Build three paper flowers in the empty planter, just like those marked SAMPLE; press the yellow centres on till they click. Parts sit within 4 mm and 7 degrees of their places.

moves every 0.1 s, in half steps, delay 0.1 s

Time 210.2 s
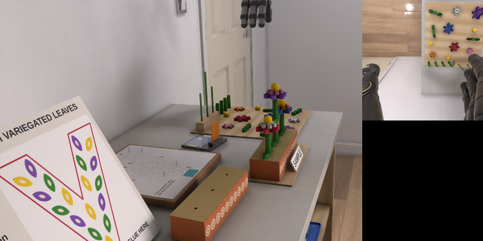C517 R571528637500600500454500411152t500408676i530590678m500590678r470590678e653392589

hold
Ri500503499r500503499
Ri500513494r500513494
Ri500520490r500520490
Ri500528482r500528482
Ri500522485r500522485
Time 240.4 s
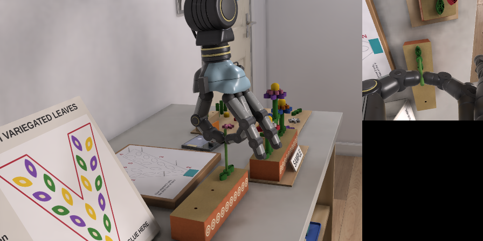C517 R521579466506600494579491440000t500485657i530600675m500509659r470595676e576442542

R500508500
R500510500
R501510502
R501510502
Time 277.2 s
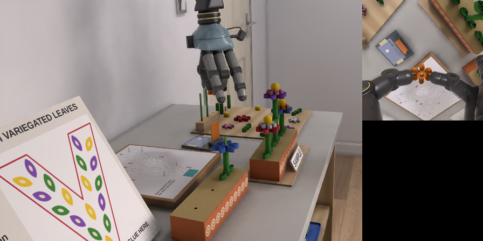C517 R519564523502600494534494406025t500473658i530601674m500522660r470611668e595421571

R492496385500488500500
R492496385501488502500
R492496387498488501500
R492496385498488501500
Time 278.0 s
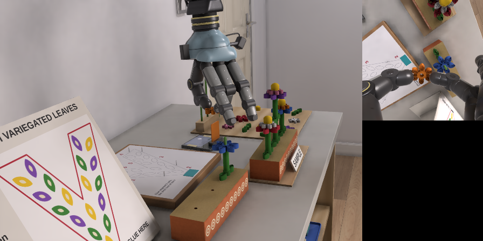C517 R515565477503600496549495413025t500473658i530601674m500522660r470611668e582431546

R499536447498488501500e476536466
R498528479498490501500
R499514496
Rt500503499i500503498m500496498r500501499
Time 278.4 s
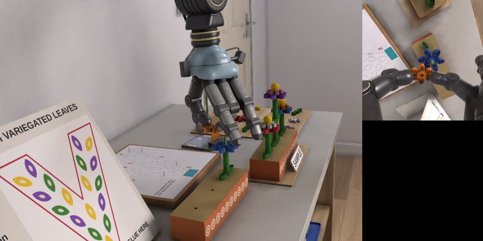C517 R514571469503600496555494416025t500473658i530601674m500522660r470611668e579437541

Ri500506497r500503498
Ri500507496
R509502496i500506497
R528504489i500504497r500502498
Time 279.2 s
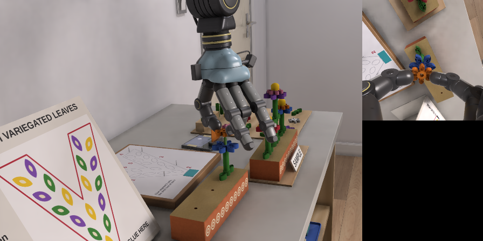C517 R520573467503600495554494416025t500473659i530610668m500522660r470611668e580435539

R502500499
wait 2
R500500500
R500502500
R500506500
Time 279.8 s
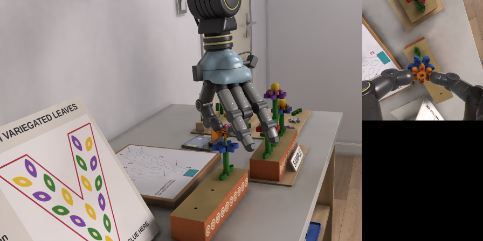C517 R521573467503600495555494416025t500473659i530610668m500522660r470611668e580435539

R500508500
R500508500
R500508500
R502510499
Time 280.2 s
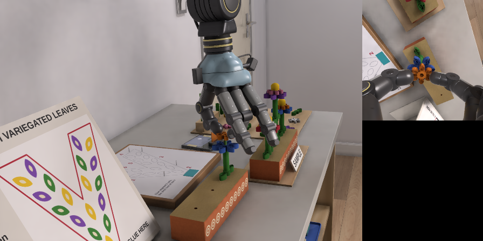C517 R520574467503600495555494416025t500473659i530610668m500522660r470611668e580436539

R502510499
R500510500
R500510500
R500508500
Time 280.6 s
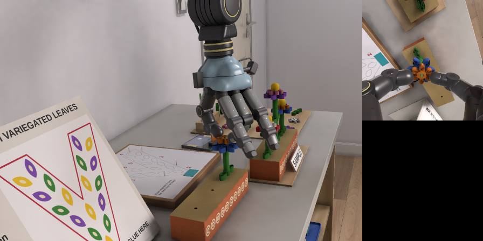C517 R521577466503600495555494416025t500473659i530610668m500522660r470611668e579437538

hold
hold
hold
Rt500501499m500498499r500503498
R500502500t500500501m500499500r500501500
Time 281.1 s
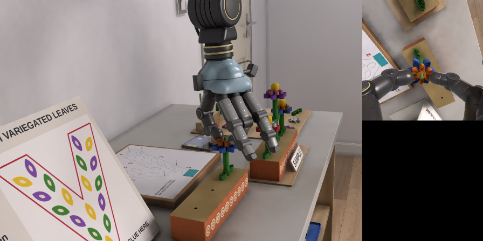C517 R521577466503600495555494416026t500473659i530610668m500522660r470611668e579437538

Rt500499500m500501500
hold
Rt500498500i500501499m500503500
R501496502i500508495m500505500r500507495
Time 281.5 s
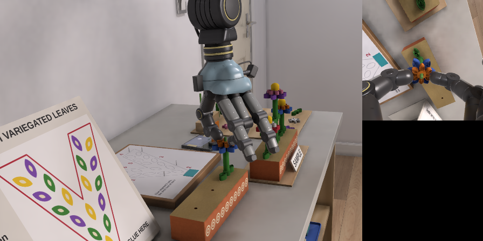C517 R521578466503600495555494416027t500472659i530610668m500523660r470611668e579438538

R501480502500506500500t500499500i500511492m500504500r500510492
R500462506500512500500t500500499i500511492r500511491
R500442522500518500500i500507494r500506495
R497434542500520500500i500505496
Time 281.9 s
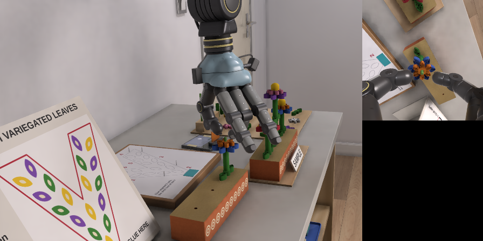C517 R521571468503600495548494413032t500471658i530622659m500527660r470619662e582433540

R496446572500524500500r500505496
R497468598501524497500r500504497
R497494613501524497500
R496510615500524500500
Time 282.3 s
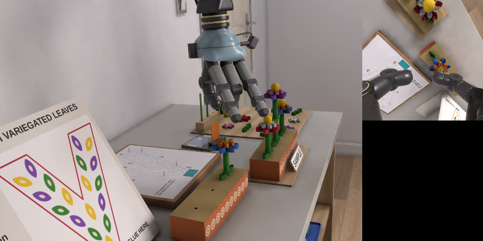C517 R520563486502600495533494406032t500471658i530625657m500527661r470623658e588424550

R498524617500524500500
R502526615500524500500
R510530614502524499500
R518530611502524499500
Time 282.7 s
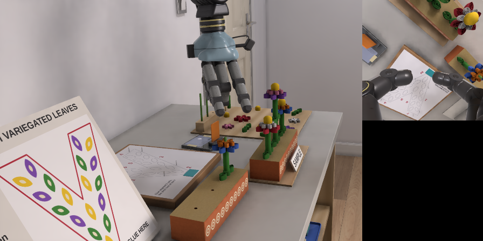C517 R520569510501600495516494401032t500471658i530625657m500527660r470624657e591422560

R528530609500526500500
R534530609500526500500
R543530605500524500500
R550530601502524499500
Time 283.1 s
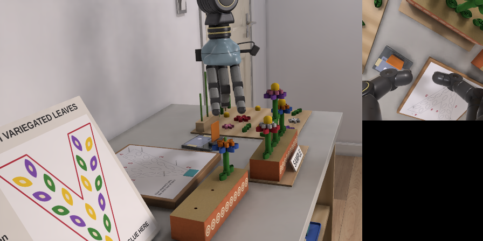C517 R527575532500600494498494400032t500471658i530625657m500527660r470624657e596420570

R559530597502524499500
R566528592500524500500
R572528590500524500500
R573532587500524500500
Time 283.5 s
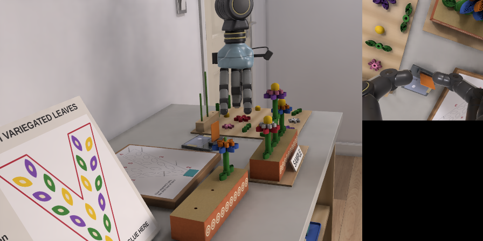C517 R540581551499600494480494402032t500471658i530625657m500527660r470624657e602416577

R572538586502524499500
R568544581502524499500
R555556564502524499500
R540566547500522500500
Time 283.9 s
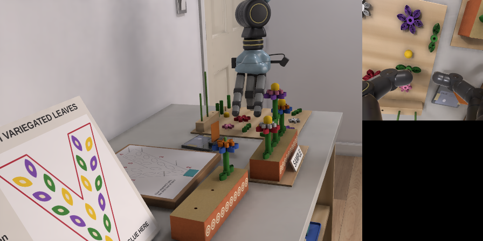C517 R554591568498600495464494407032t500471658i530625657m500527660r470624657e603417583

R520562524
R508548510502504499500
R501526502
R499510498
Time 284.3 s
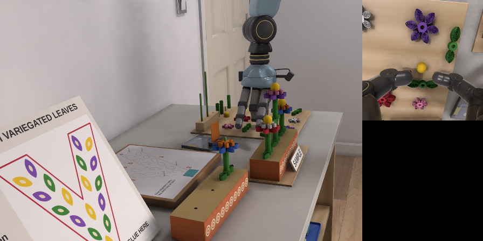C517 R557601571498600495458495409032t500471658i530625657m500527660r470624657e597423583

R500502500500500500500
hold
hold
hold
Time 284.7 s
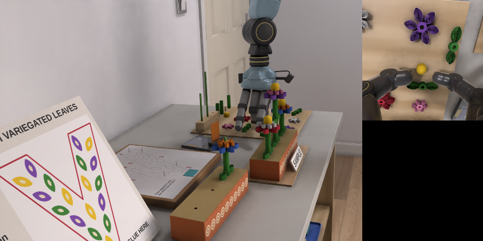C517 R557602571498600495458495409032t500471658i530625657m500527660r470624657e596424583

hold
R500520500t500503500m500496499
R502538499t500505500m500494499
R500534500m500495500
Rt500504500m500495500
